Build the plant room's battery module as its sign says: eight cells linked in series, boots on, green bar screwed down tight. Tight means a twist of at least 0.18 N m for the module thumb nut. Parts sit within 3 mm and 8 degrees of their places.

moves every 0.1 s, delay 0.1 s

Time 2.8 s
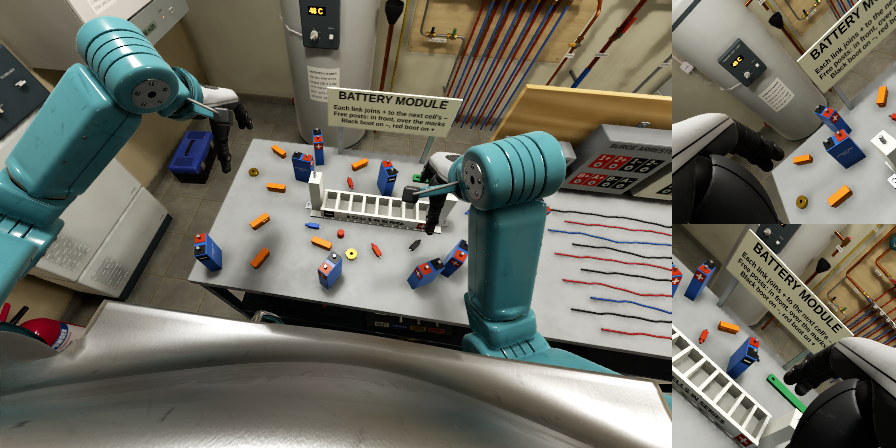C559 R544597323500600500514500599096t515488623i521606624m504606625e562604258 L454586349500600500486500401096t515512623i521394624m504394625e395572291

hold
R500502500 L500502500
R500507500e497507500 L500507500e501508500
R500513500e496514500 L500513500e502517501
R500519500e496520500 L500519500e503523501
R500524500e496523498 L500524501e502525500
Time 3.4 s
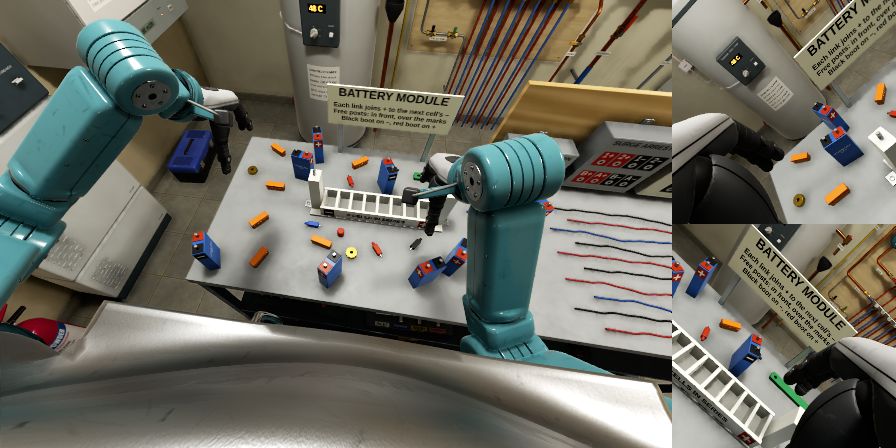C559 R544598322500600500514500599096t515488623i521606624m504606625e561603257 L454587348500600500486500401096t515512623i521394624m504394625e395572290

R500527500e497525496 L500527500e501527499
R500526500e497524497 L500526500e501526500
R500522501e497523500 L500523500e501524501
R500521500e496522501 L500521500e501523502
R500521500e495522501 L500521500e501523502
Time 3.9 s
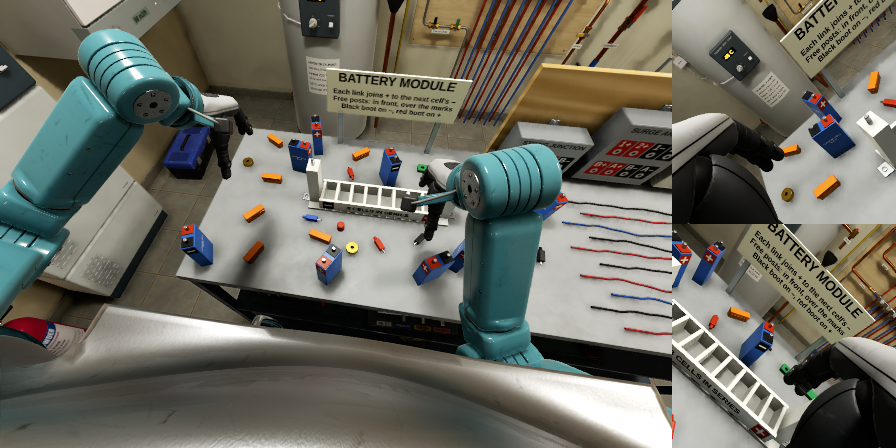C559 R544599321500600500514500599096t515488623i521606624m504606625e559604254 L454588347500600500486500401096t515512623i521394624m504394625e395574289

R500522500e494522500 L500522500e501523502
R500521500e493522500 L500521500e501523502
R500522500e493522499 L500522500e500523502
R500521500e493522500 L500521500e500523502
R500521500e493522501 L500520500e500523503
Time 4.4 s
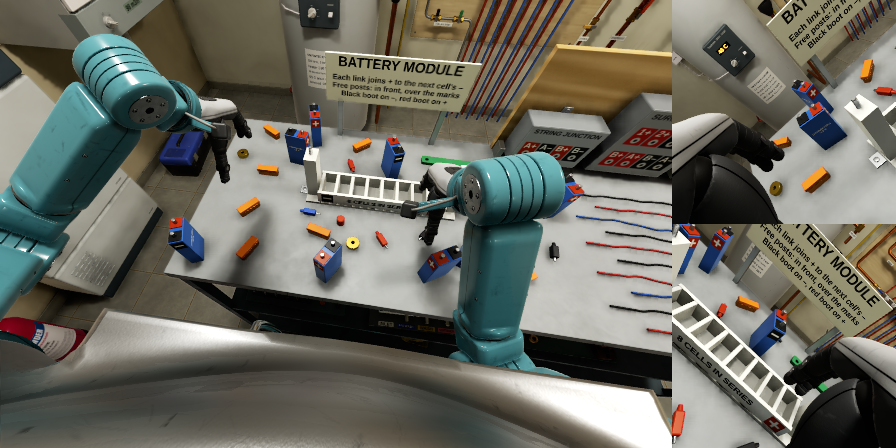C559 R544599318500600500514500599096t515488623i521606624m504606625e556606251 L453588345500600500486500401096t515512623i521394624m504394625e395576287

R500522500e493522500 L500521500e501524503
R500521500e493522501 L500521500e501524503
R500518500e493521503 L500519500e501523504
R500513500e493519507 L500513500e501520506
R500507500e495511505 L500507500e501512504
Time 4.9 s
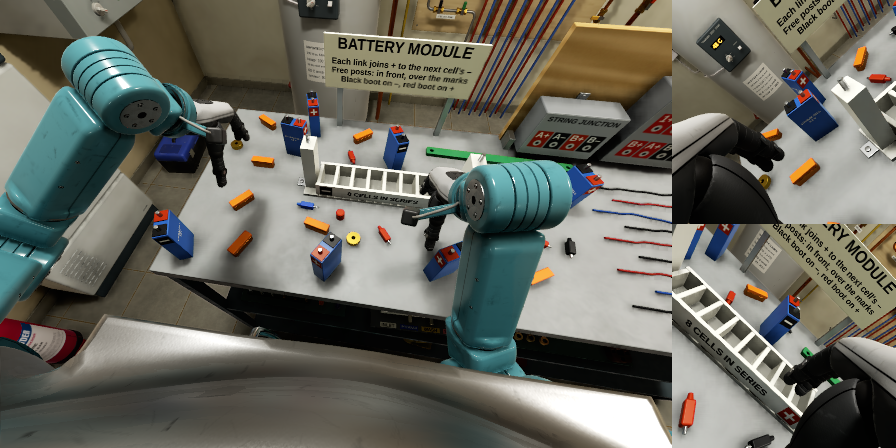C559 R543598315500600500514500599096t515488623i521606624m504606625e552605248 L453587341500600500486500401096t515512623i521394624m504394625e395575285

Le501504501
hold
hold
L500501500
hold
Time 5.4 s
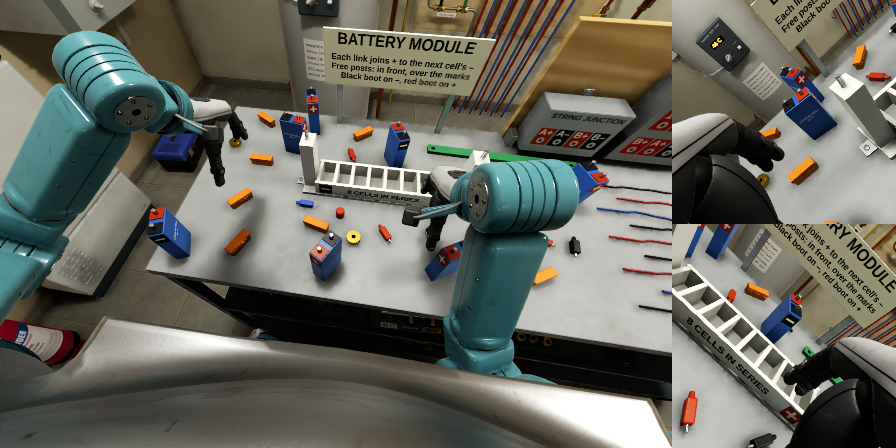C559 R543597315500600500514500599096t515488623i521606624m504606625e551606249 L453586341500600500486500401096t515512623i521394624m504394625e395576286

hold
Li501500500
Li502500500m501500500
Lm502500500
Li502500500
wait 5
Ri501500500
Ri502500500m501500500
Rm502500500
Rm502500500
hold
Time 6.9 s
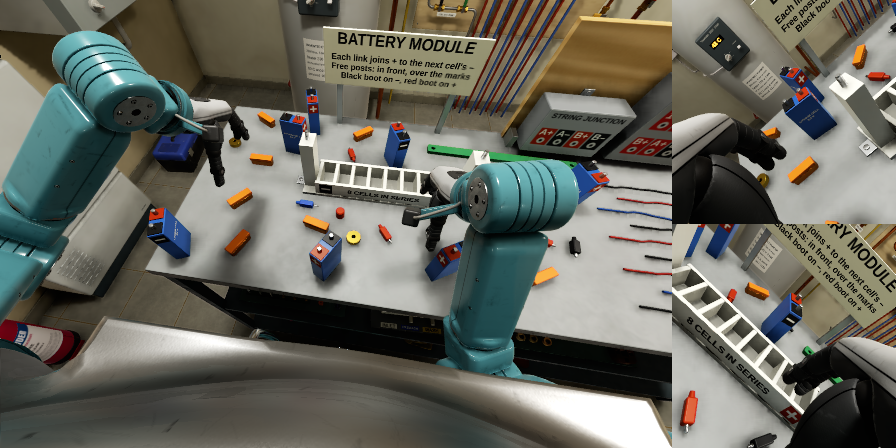C559 R543597315500600500514500599096t515488623i523605624m505606625e551606249 L453586341500600500486500401096t515512623i524395624m506394625e395576286

Ri501500500
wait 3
R499497503501499500500e504500504
R497494507503497499500e510499509
R495490512505496497500e517497514
R494486517507495497500e524495519
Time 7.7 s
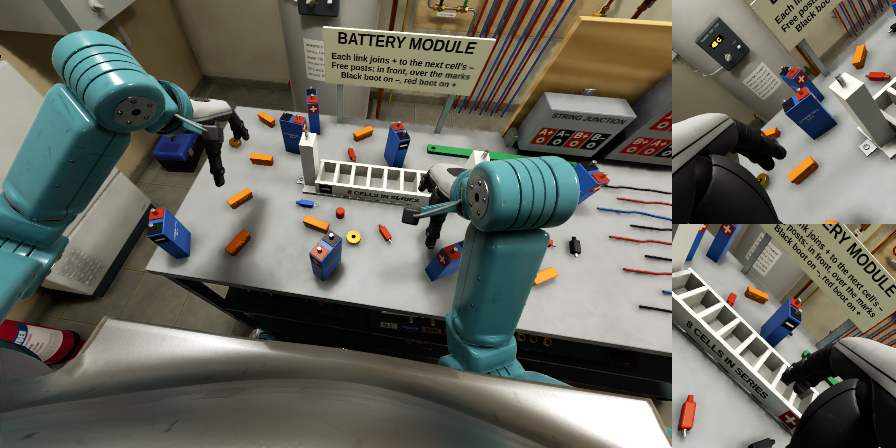C559 R543596315500600501513499599096t515488623i524605624m506606625e553606251 L453586341500600500486500401096t515512623i524395624m506394625e395576286

R493484520508493496500e531491523
R493483521509492495500e537487527
R494484521508492494500e543481530
R498486520506492494500e548475531
R504488520504494493500e551467529
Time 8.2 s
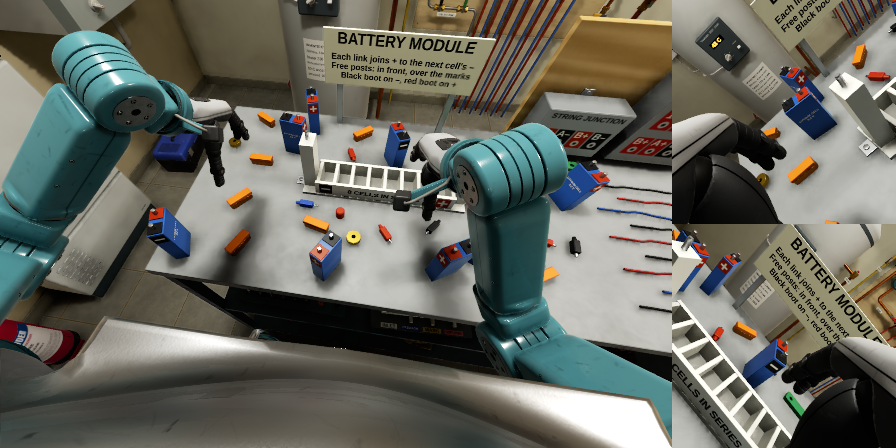C559 R540588326508599515500485599096t515488623i524605624m506606625e570599264 L453586341500600500486500401096t515512623i524395624m506394625e395576286

R513491519502497493500e554460526
R523493518501500493500e556453521
R535495517498505494500e556448514
R547494515496510496500e553444507
R556492511496514498500e550442498
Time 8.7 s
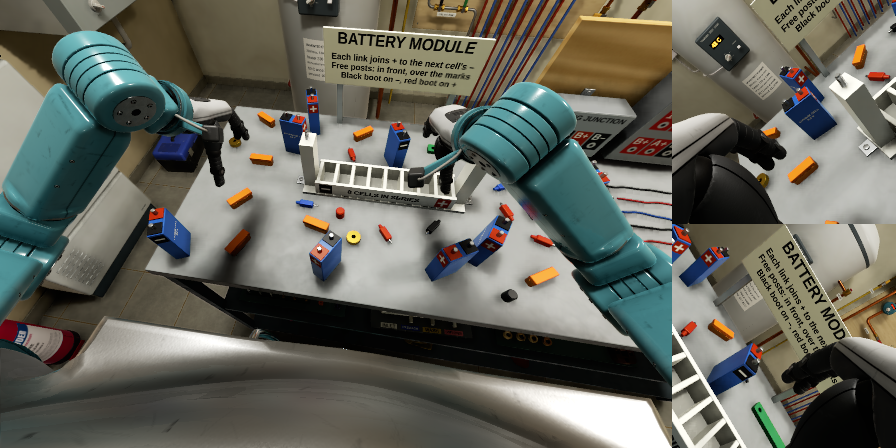C559 R547583336520596520492481598096t515488623i524605624m506606625e598577276 L453586341500600500486500401096t515512623i524395624m506394625e395576286

R563490507496518500500e546443489
R568487502496522502500e541446481
R569485497497524505500e535452475
R566483492499525508500e531456470
R561484487500525509500e525464468
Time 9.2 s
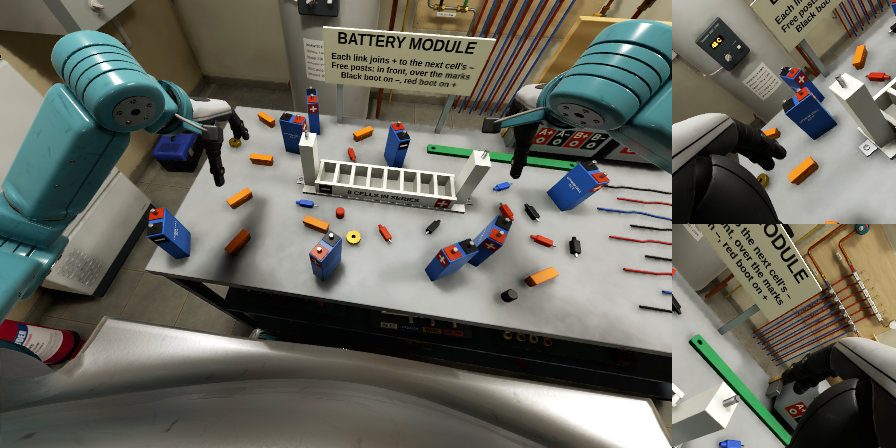C559 R579578339525597505524488596096t515488623i524605624m506606625e621548270 L453586341500600500486500401096t515512623i524395624m506394625e395576286

R554485485500524510500e520472468
R546487484501522510500e516478469
R538489485502519509500e512485473
R529492487502515508500e508488478
R520495490501511506500
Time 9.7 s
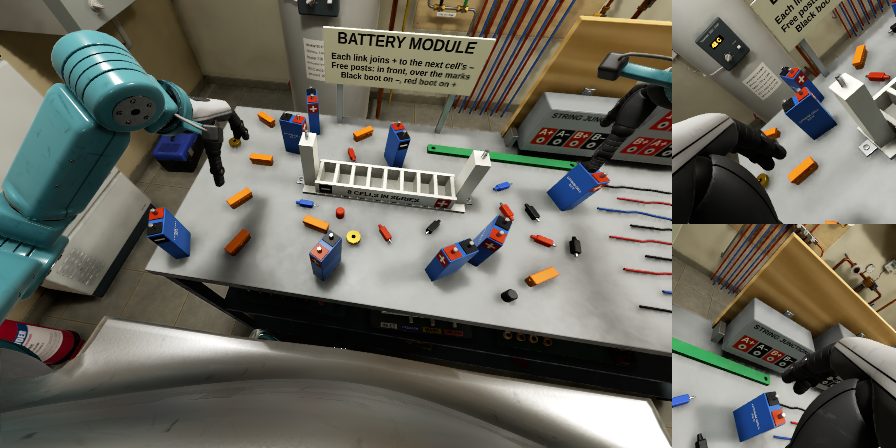C559 R609570331506600499566497575096t515488623i524605624m506606625e631534253 L453586341500600500486500401096t515512623i524395624m506394625e395576286

R511496494501507504500
R505499498
R501500500
hold
hold
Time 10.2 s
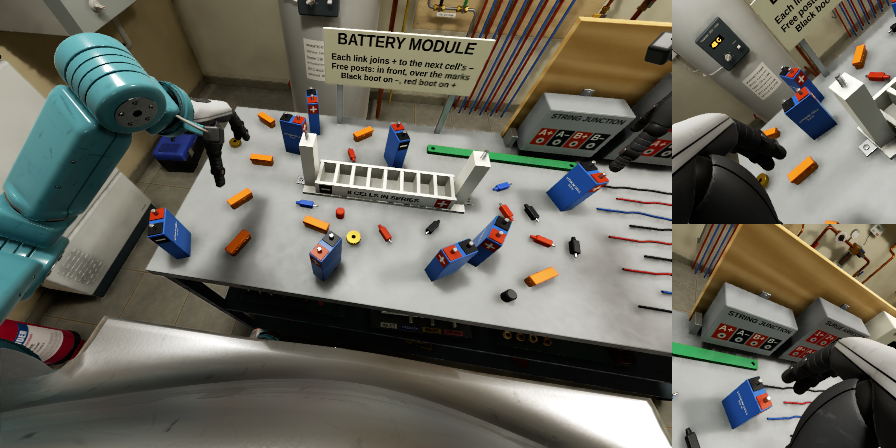C559 R615569328500600500574500567096t515488623i524605624m506606625e633533248 L453586341500600500486500401096t515512623i524395624m506394625e395577286

hold
L503500502500501500500
L508499505500503500500e502497507
L513499509499504499500e502491512
L518498512499506499500e502486516
L521497515499507499500e503482518
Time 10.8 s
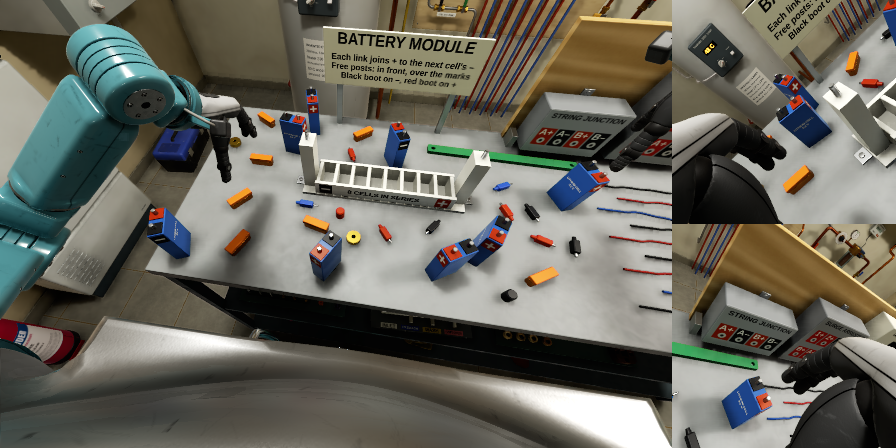C559 R615569328500600500574500567096t515488623i524605624m506606625e633533248 L457586343501600499482499402096t515512623i524395624m506394625e396574288

L522496518499507499500e504477520
L522496520499507499500e504473521
L520496522499506500500e504470520
L515495524500504500500e503467518
L510493525500503500500e502465515
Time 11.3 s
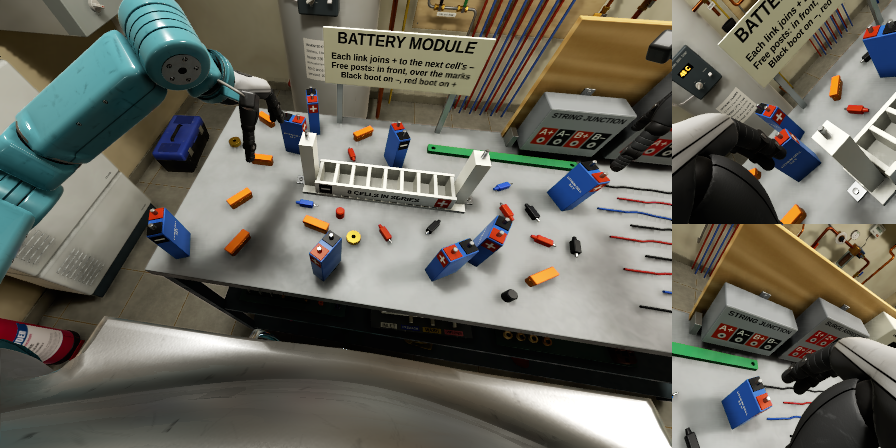C559 R615568328500600500574500567096t515488623i524605624m506606625e633533248 L468584354500600497470497405096t515512623i524395624m506394625e399562299

L504492526500501500500e502465513
L498490527501499500500e500466509
L494490525502497500500e500469506
L492489523502496500500e500473504
L491490519502497500500e499477502
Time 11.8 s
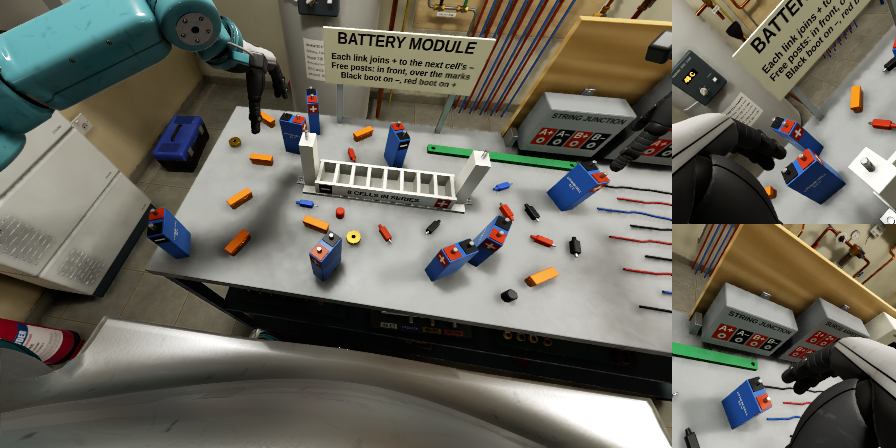C559 R615569328500600500574500567096t515488623i524605624m506606625e633533248 L469580366500600498470498405096t515512623i524395624m506394625e400544306

L492492515502497500500e498484500
L495494509e501490501
L498497504
hold
hold
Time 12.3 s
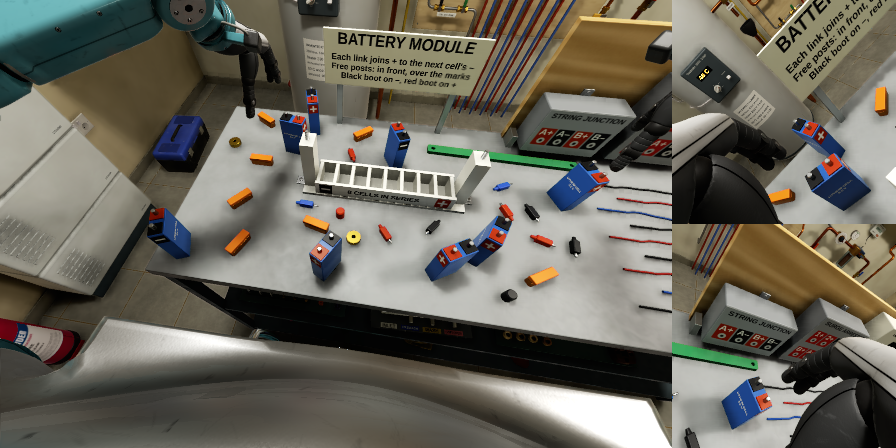C559 R615569328500600500574500567096t515488623i524605624m506606625e633533248 L465576373500600500474500403096t515512623i524395624m506394625e400536307

hold
R506505504500494500500t500501500i500497501m500499500 L502506506t500499500i500503501m500501500
R513512510500487500500t500506501i500492501m500493500 L505512514500501500500t500494501i500510501m500507500
R522521517500477500500t500511501m500488500 L510521524500503500500t500489501i500515501m500512500
R528528522500469500500t500508501i500494500m500489500 L514528531500504500500t500485501i500512500m500512500
R533531525500465500500t500506500i500496500m500495500 L514530533500504500500t500487500i500510499m500512500
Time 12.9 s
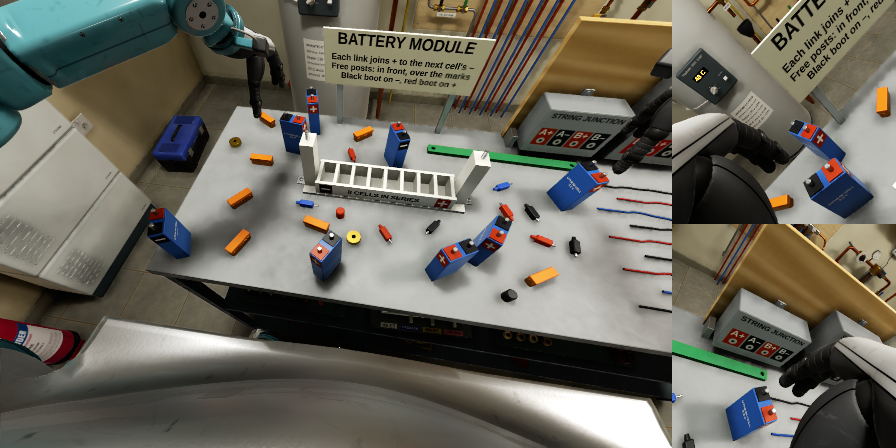C559 R620573332500600499560501580091t515493624i524598626m506600625e634534245 L468581379500600500472500404089t515507624i524404626m506400625e404539309

R535532526500464500500t500504500i500498500 L513528532500503500500t500488500i500511500m500512500
R534530525501465500500t500501500m500499500e496507514 L510522526501503499500t500487500i500512500m500512500
R532528524501467500500t500501500i500499500e492507522 L507516518t500494500i500506500m500511500
R526522520502473500500i500498500 L504509511501501500500t500496500i500504500m500505500
R519517515502480499500 Lt500497500m500504500
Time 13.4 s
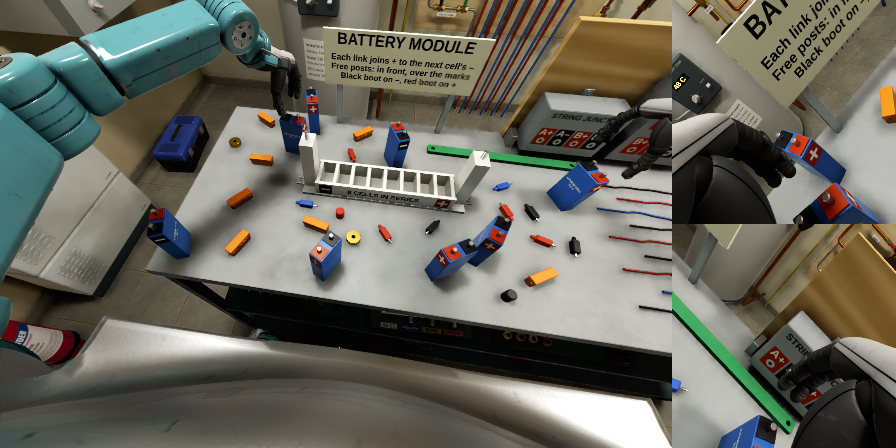C559 R635588343500600498508502600080t515500624i524595625m506595625e632538250 L473593392500600499467500406055t515489624i524420625m506417625e418545314

R511510508501488499500i500499500 L500501501t500501500i500501500m501500500
R505504503 Lt500494499i500504499m500504499
R501501500500498500500 Lt500499500i500501500m500501500
Lt500495500i500502500m500503500
Lt500500501i500499500m500500501
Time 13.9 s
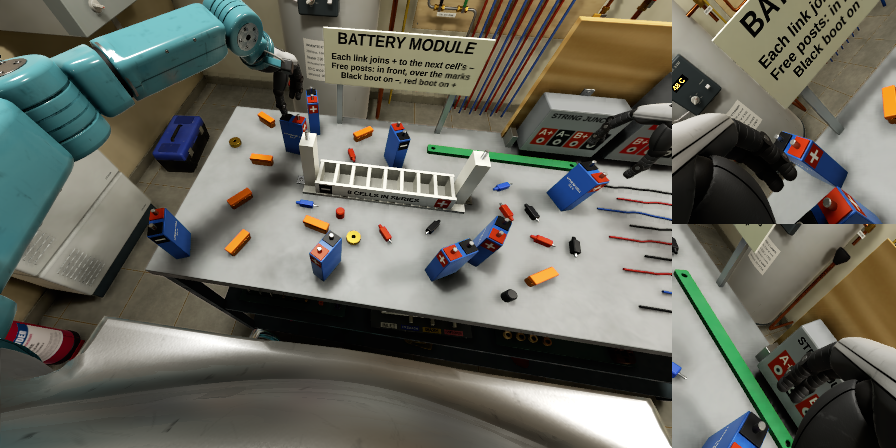C559 R643594349500600500482500598078t515500624i524593625m506594625e629542258 L474595394500600500467500406047t515485624i524424625m506422625e420545315

Li500499500
Lm500499500
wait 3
R501508501 L501508500
R501516501 L501517501500499500500
R501523500 L501524501
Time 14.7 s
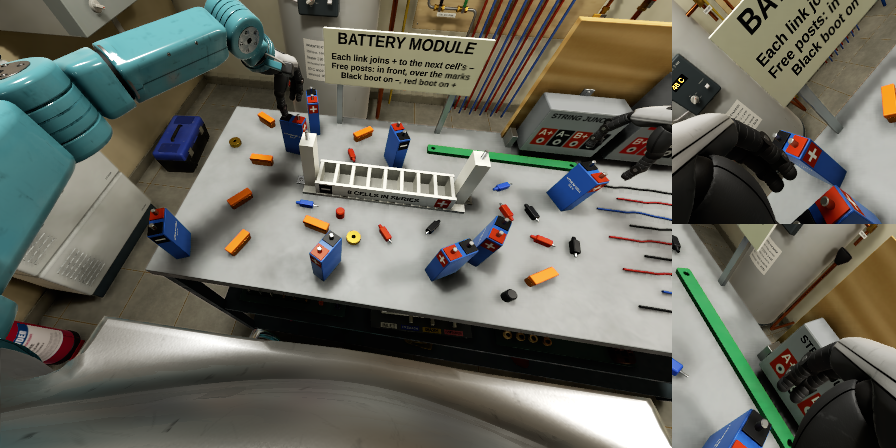C559 R643597349500600500482500598078t515500624i524593625m506594625e629542258 L474597394500600500467500406046t515484625i524423625m506423625e420546315

R501526500t500503500i500497500m500497500 L500526501t500496499i500502500m500503500
R500526500t500506500i500495500m500495500 L500525500t500494499i500504500m500505500e503508500
R499523501i500495500 L500522500i500504500m500505500
R500518500t500505500i500495500m500495500 L500518500t500496500i500504500m500505500
R500513500t500505500i500495500m500495500 L500514499t500497500i500504500m500505500
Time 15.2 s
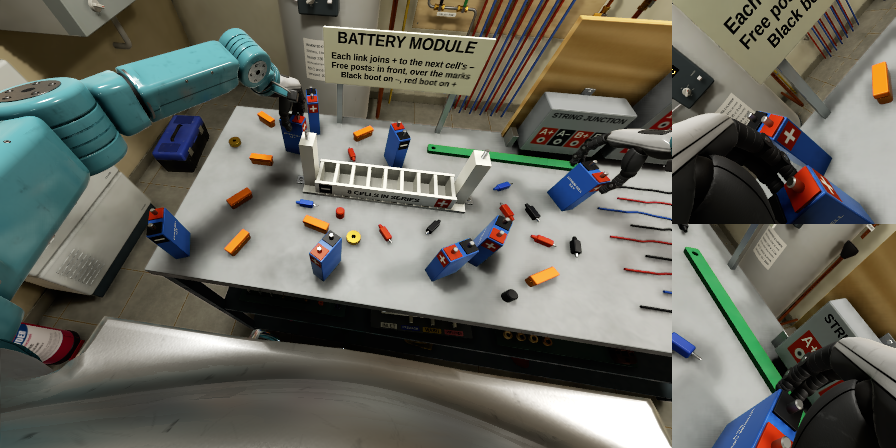C559 R643609349500600500481500598069t515505624i524589625m506589625e627547259 L474609394500600500468500405037t515479624i524426625m506427625e422550314

R500507500t500505500i500495500m500495500 Lt500497500i500504500m500505500
R500503500t500505500i500495500m500495500 L500502500t500497500i500504500m500505500
Rt500499500i500495500m500495500 Lt499497500i500504500m500505500
Rt500499500i500499500m500495500 Lt499497500i500504500m500500499
Rt500505500i500498500m500498500 Lt500501500i500504500m500499499
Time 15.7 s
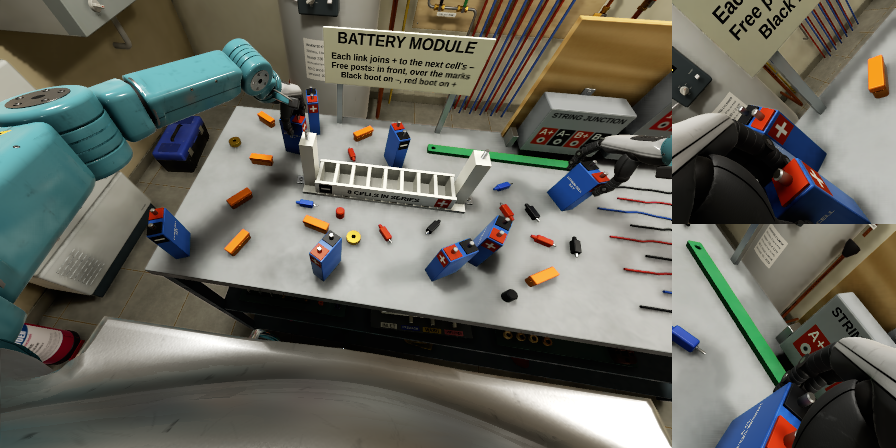C559 R643612349500600500482500598060t515508624i524583625m506583625e627549260 L474612394500600500468500405028t515475624i524432625m506433626e422552314

R500499499t500516499i499495500m500495499 L500499500t500496499i500501500m500503499
R500493499t501525497i499490499m500491498 L500493500t501488497i499505499m500509498
R500486500t501526497i499488499m500489498 L500486500t502479494i499509497m500512496
R500475501t501525496i499486498m500487497 L500476500t502477493i498511496m499512495
R500469500e504484496 L500468500t502477493i499511497m499512495
R500470499 L500469500
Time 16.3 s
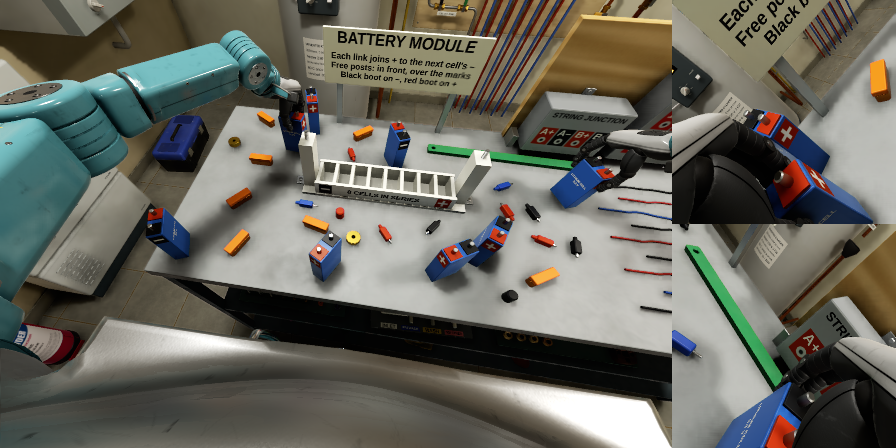C559 R643607349500600499481501598056t515511624i524583625m506583626e628547259 L474607394500600500468500405025t516474624i524434625m507434625e421550314

R500479499t502525496 L500477500
R499488500 L500487499
hold
hold
L500497500
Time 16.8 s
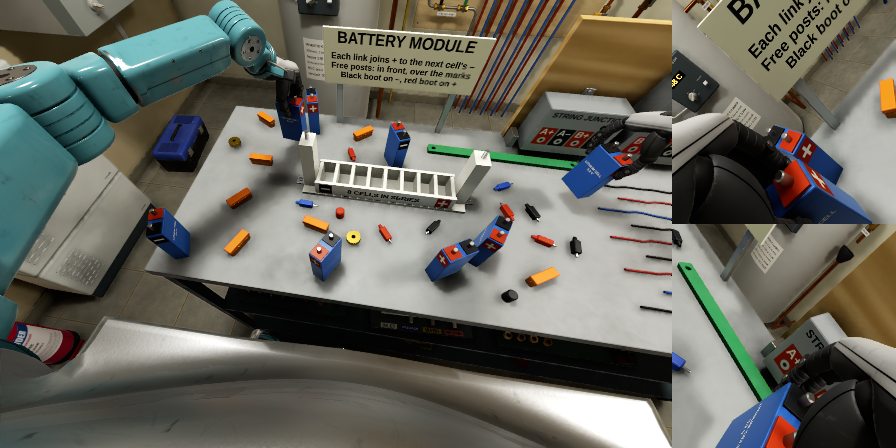C559 R643599349500600500482500598056t515511625i524582625m506583625e629543258 L474599394500600500468500405024t516473624i524434625m506434625e420546314

hold
R499497499
R492493500
R484488500500502499500
R471481500500504500500
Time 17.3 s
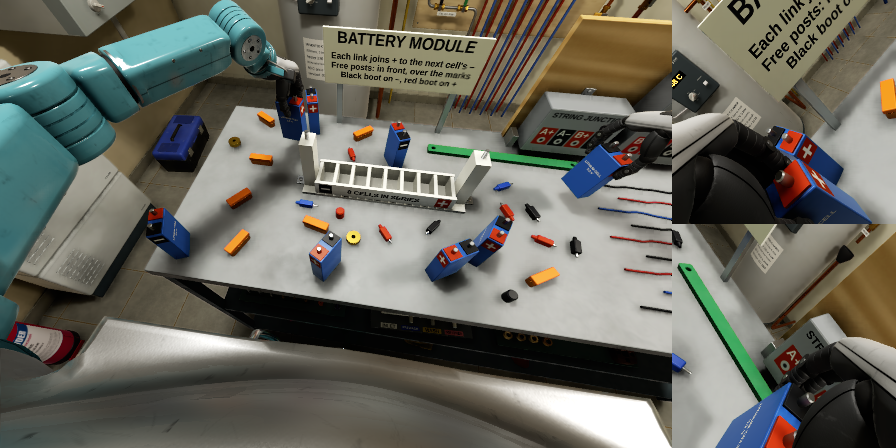C559 R642598349500600500482500598056t515511625i524582625m506583625e629542257 L474599394500600500468500405024t516473624i524434625m506434625e420546314

R461475501500505500500
R453470501500506500500
R449468501500507501500
R447467501500508501500
R447467501500507501500e496487510
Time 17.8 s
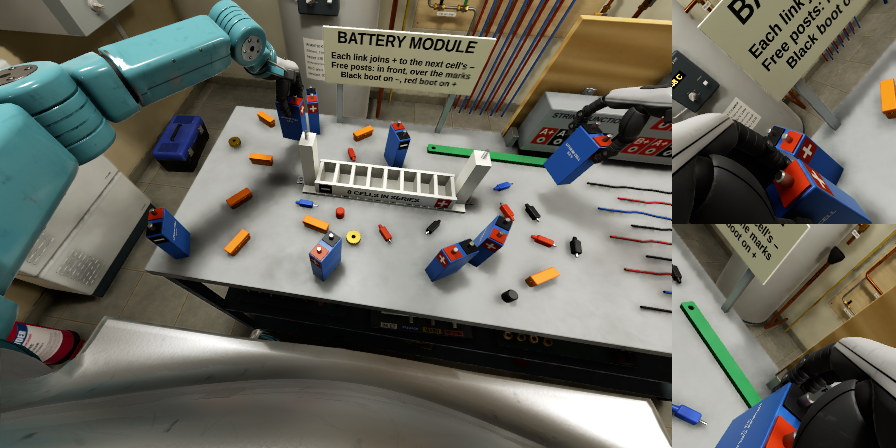C559 R621586350500600499491501600056t515511625i524582625m506582625e631537254 L474599394500600500468500405024t516473624i524434625m506434625e420546315

R446467502500507501500e493486516
R447467502500507501500e490487520
R447467501500507500500e487486524
R447468501500508500500e484483526
R447474501500508501500
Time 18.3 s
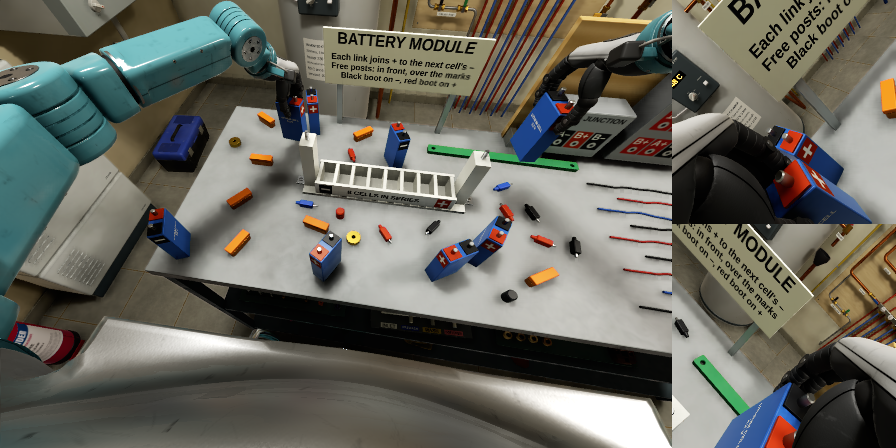C559 R596572351500600499503501600056t515511625i524582625m506582625e627531263 L474599394500600500468500405024t516473624i524434625m506434625e420547315

R448483501500507501500
R456505501500505500500
R467525501500504500500
R482544500499503501500
R493553499e498522504
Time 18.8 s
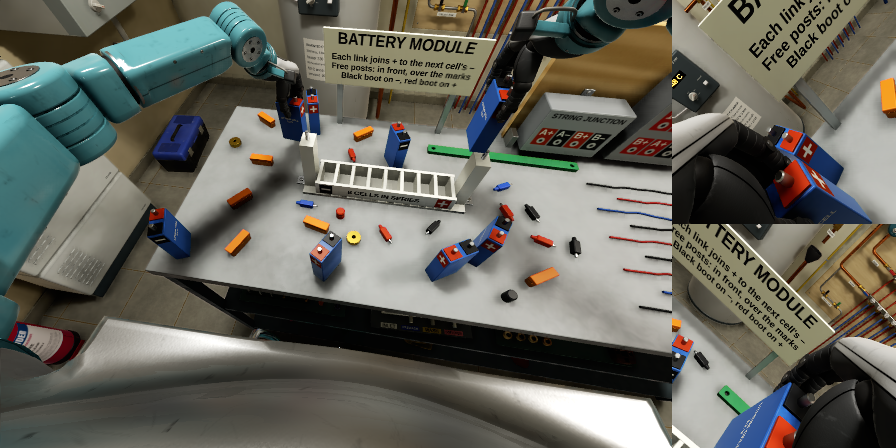C559 R569569352500600499516501599056t516511625i524582625m506582625e617529276 L474599394500600500468500405024t516473624i524434625m506434625e421547315

R498553499e500522500
R500546499e500520499
R500533499501500500500e499515500
R500522498e499510500
R500509500e499505500
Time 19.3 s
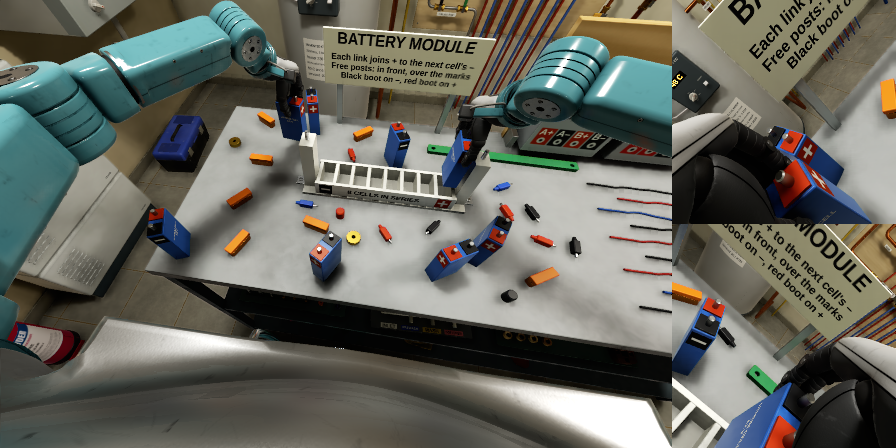C559 R567594352499600499517501599056t516511625i524582625m506582625e616540277 L474599394500600500468500405024t516473624i524434625m506434625e420546315

hold
hold
hold
R500497499
hold
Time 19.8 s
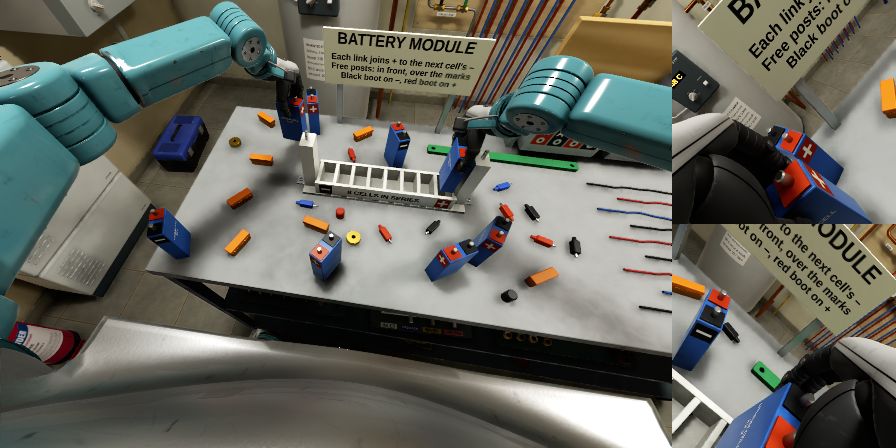C559 R567597352499600499517501599056t516511625i524582625m506582625e616541277 L474599394500600500468500405024t516473624i524434625m506434625e420547315

R500497498
R500496498
hold
hold
hold
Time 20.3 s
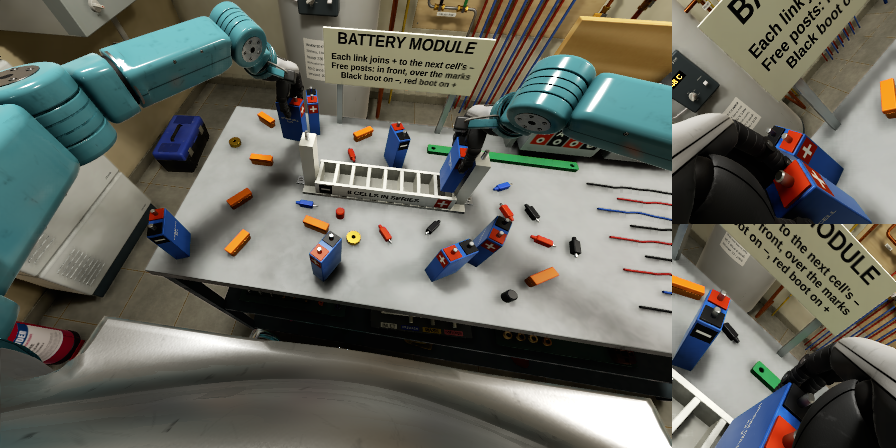C559 R567597352499600499517501599056t516511625i524582625m506582625e616541277 L474599394500600500468500405024t516473624i524434625m506434625e420547315

R500504499
R500511499
R500517499500499500500
R500518500
R500518499
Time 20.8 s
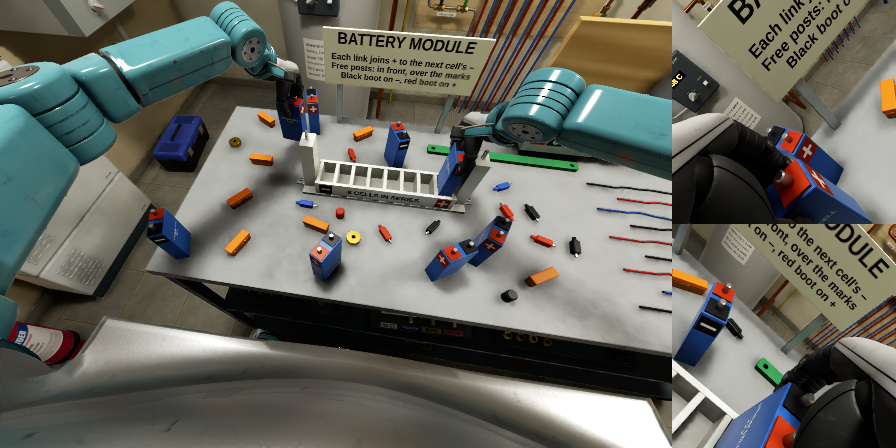C559 R567601352499600499517501599056t516511625i524582625m506582625e616544277 L474599394500600500468500405024t516473624i524434625m506434625e420547315

R500514499
R501510499e499503501
R500507499e499501501
R500503499e499501501
hold
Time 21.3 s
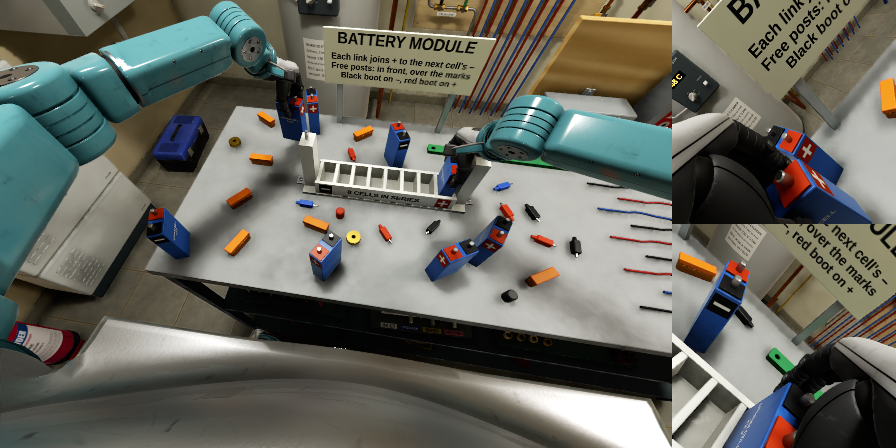C559 R567609352499600499516501599056t516511625i524582625m506582625e615547277 L474599394500600500468500405024t516473624i524434625m506434625e420546315

Lt501478493i498511497m500513495
hold
R500501499t500519497i500490499m500491498 L501497499500501500500
Rt500506500i500497500m500497500 L507494500500508500500
R500500499t500499500i500501500m500501500 L516490500500516500500
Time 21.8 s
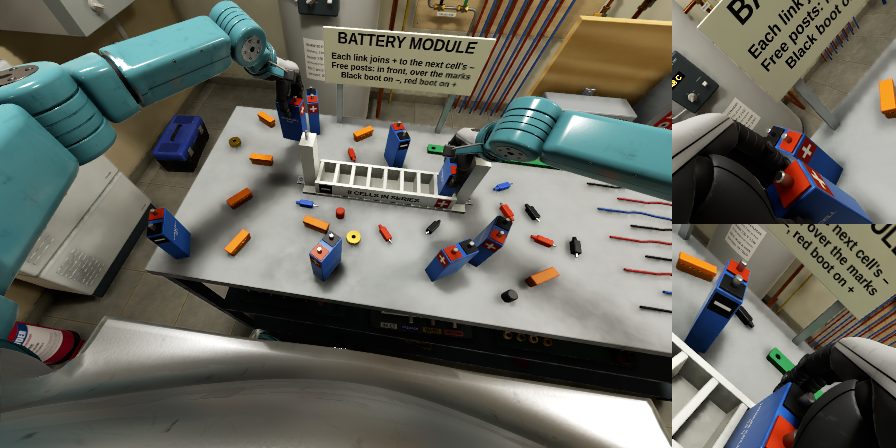C559 R567610352499600499516501599056t515511624i524582625m506582625e615547277 L475599394500600500466500406024t515474624i524434625m507434625e421547315

Rt500499500i500501500m500501500 L527487497500528500500
R500498499t500499500i500502500m500502500 L534485493499537501500
R500491499t500498500i500502500m500502500 L538486485499542501500
R500483499t500494500i500506500m500505500 L539489475500545501500
R500474499t500494500i500506500m500506500 L536496462500546501500
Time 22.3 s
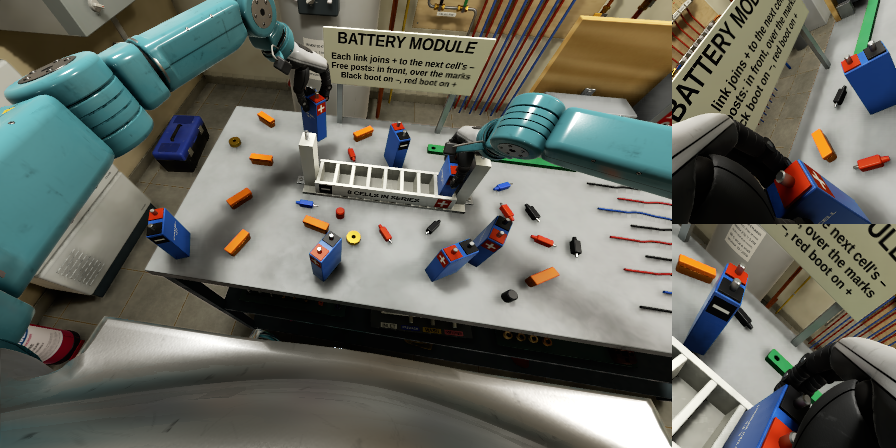C559 R567607352499600499516501599062t515508624i524585625m506585625e615546277 L490593390499600499419498442024t515474624i524434625m507434625e432546317

R500469498t500504500i500496500m500497500 L533501453500544500500e512504500
R499470488500498500500t500511500i500491500m500491500 L527504450500538500500e503507499
R499474476500494500500t500512500i500489500m500488500 L522506451500532501500e499508498
R503478463500485500500t500505500i500497500m500497500 L515505461500523501500e499507499
R508483455500475499500t500499500i500498500m500498500 L509503474500515501500e500504500
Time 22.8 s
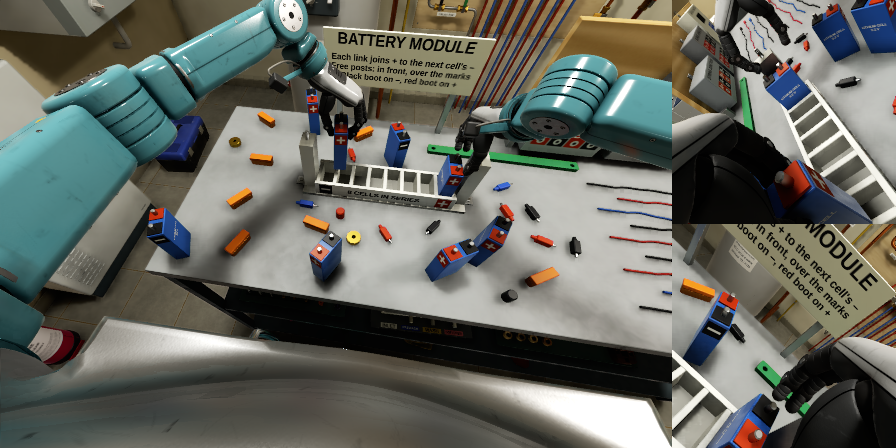C559 R567593345499600499510501600050t515514625i524580625m506580626e619540274 L505596366498600500400498507024t515474624i524434625m507434625e437549317

R514490455500466500500t500499500m500499500 L504501487500508500500e500502500
R517496458499460500500t500509499i499494500m500493499
R518499461500459500500t500501500i500498500m500498500
R517500463500460500500t500505500i500497500m500497500
R516503467500464500500t500498500i500501500m500502500
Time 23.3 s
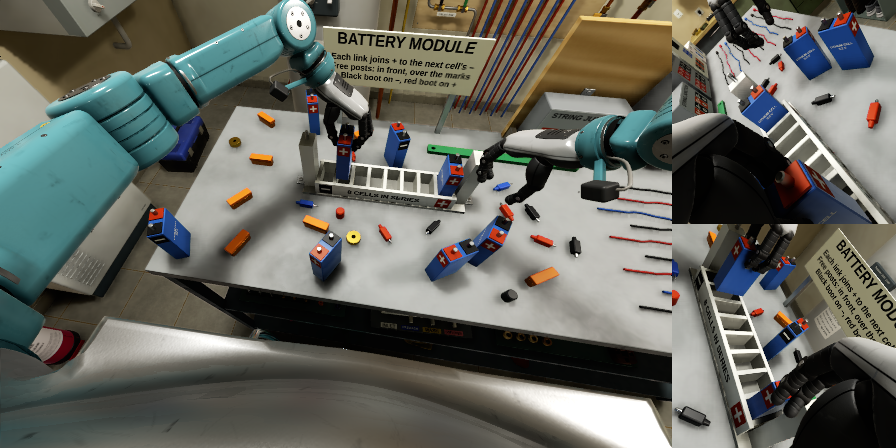C559 R574589325501600500454501589043t515518624i524576625m506576625e633536249 L507597362498600501402498518024t515474624i524434625m507434625e437550317

R514507472500469501500 L500497500
R509511482500479501500
R504513492499490500500
R501509498
R501504499
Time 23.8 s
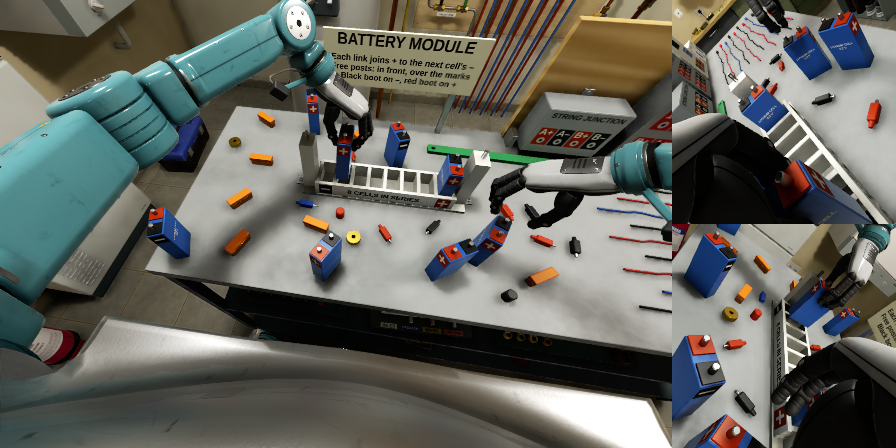C559 R579593313500600500419500559046t515516624i524577625m506577625e635537239 L507597362498600501402497517024t515474624i524434625m507434625e437550317

hold
R500500499
R500500500
R500507500
R500515500501500501500
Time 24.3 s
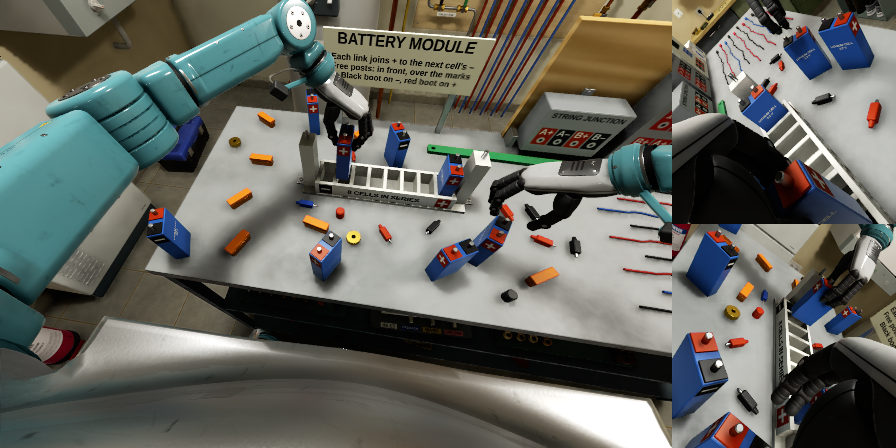C559 R579595313500600500419501559046t515516624i524577625m506578625e635537239 L507597362498600501402497517024t515474624i524434625m507434625e437550317

R500522499
R500526499t500502500i500498500m500498500
R500526500500501500500t500505500i500495500m500495500
R500523500e499503505
R500518499t500505500i500495500m500495500
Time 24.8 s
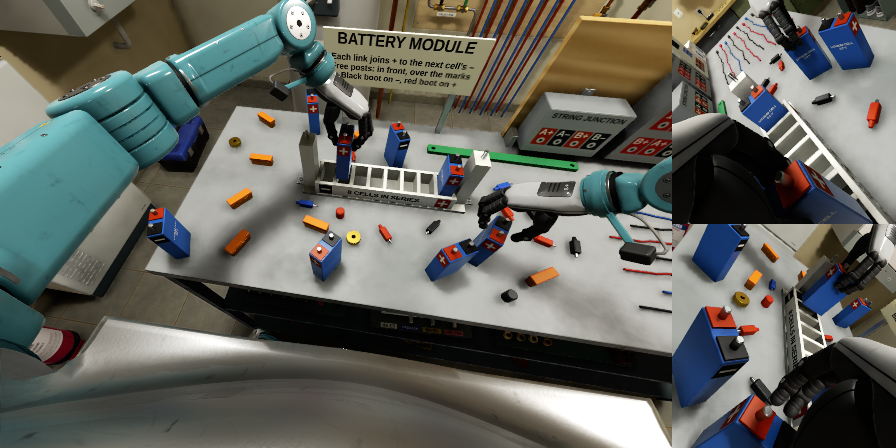C559 R579607313500600500419500559040t515519624i524574625m506575625e635540240 L507597362498600501402497517024t515474624i524434625m507434625e437550317

R500513500t500504500i500495500m500495500
R500508500t500504500i500495500m500495500
Rt500504500i500495500m500495500
R500500499t500504500i500495500m500495500
Rt500499500i500495500m500495500 L500498499
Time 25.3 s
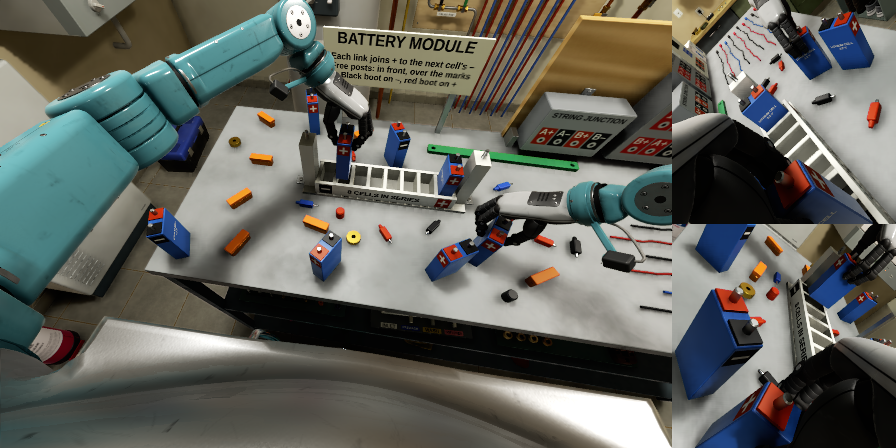C559 R579612313500600500420500559029t516524624i524568625m506568625e634541242 L507597362498600501402497517024t515474624i524434625m507434625e437550317

Rt500503499i500498499m500499499 L501503499500499500500
R500499499t501513497i499495498m500496498 L502509498
R500494499t502523494i499492497m500493497 L501515498500499500500
R500486500t502524493i499489497m499490496 L500518498
R500476501i499488497m499489496 L500517499
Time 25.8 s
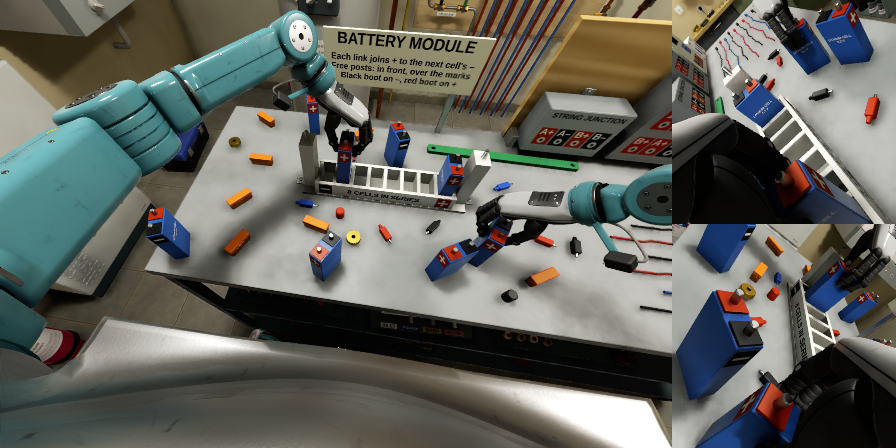C559 R579611312500600500419500559025t516526624i524566625m507567625e634541241 L507601361498600501401497516024t515474624i524434625m507434625e437553316

R499470500i498487497m499488496 L500514499
R499471499t502522493i498487496 L500510500
R500478499 L500507500
R500488500 L500503499
hold
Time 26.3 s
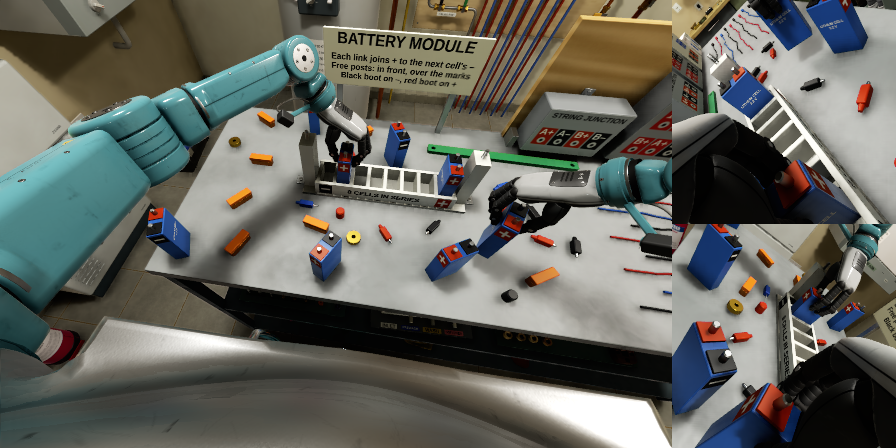C559 R579599312500600500420500559024t516526624i524565625m506566625e635538239 L507609361498600501401498516024t515474624i524434625m507434625e438557315

hold
hold
Lt503478493i499510497
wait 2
R500498500
hold
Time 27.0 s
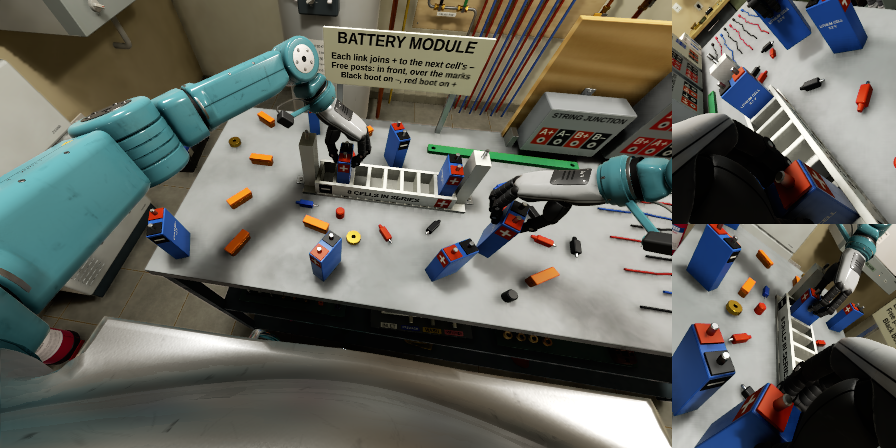C559 R579599313500600500419500559024t516526624i524565625m506566625e635538239 L507609361498600501401498516024t516474624i524434625m507435625e438557315

hold
R492496506500497500500 Lt502482495i499507498m499511496
R484493514500493500500 L500500499t501493498i500503499m499504498
R472488525500489500500 Lt500501500i500499500m500499500
R463485532500486499500e483498551 L500498500t500501500
R456482538501484500500e475497558 L500490500t500501500i500498500m501498500
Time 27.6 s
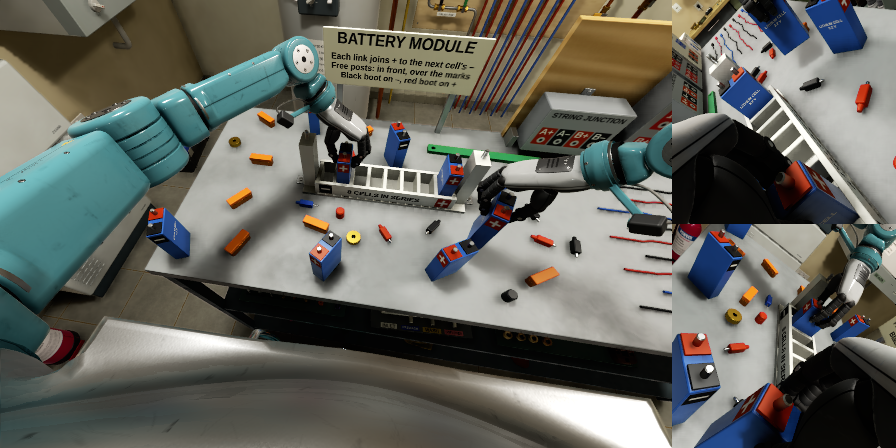C559 R573597318500600500414500552024t516526624i524565625m506566625e633539249 L507609361498600501401497516026t516476624i524434625m506434625e438557315

R453482541501482500500e467497560 L500481500t500501500i500497500m500497500
R455486544501482500500e459500560 L501471499t500503500i500495500m500494500
R460493547501484500500e453503556 L500467497t500502500i500497500m500496500
R473503546501489500500e456507543 L494469485500501500500t500506500i500493500m500492500
R485511540501493500500e461510532 L485474473500504500500t500511500i500488500m500489500
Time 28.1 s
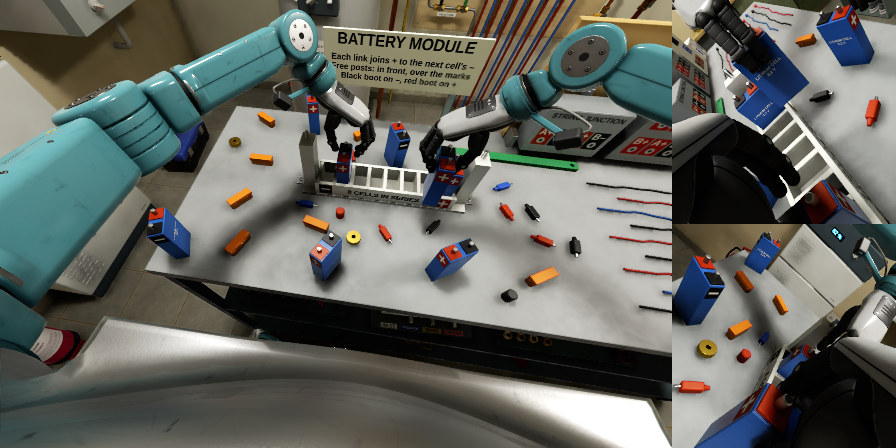C559 R552591338500600500403500525024t516526624i524565625m506566625e614539280 L508600361498600501401498516034t515479624i524430625m507430625e436552317

R495514530e471509521 L471481467499509500500t500515500i500484500m499484500
R500511520e481506512 L459488468499514500500t500517500i500482500m499483500e457497490
R502506510e491503505 L451496472499518500500e459499488
Re497500502 L448501477499519500500m500493500e463502486
L448503480499519500500e467503485
